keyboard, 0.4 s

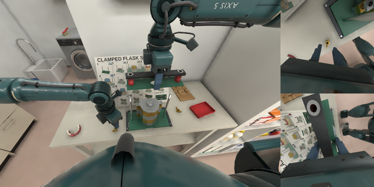R 55 224 284, 0 100 1, 10 1 -99, 52. L -129 433 221, 0 100 -1, 78 0 -63, 36. Base. Head -7 46. Camera 502, 0 72 70, 100 0 0

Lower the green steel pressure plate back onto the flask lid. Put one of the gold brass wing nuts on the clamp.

R> a9 f48 s4 x12
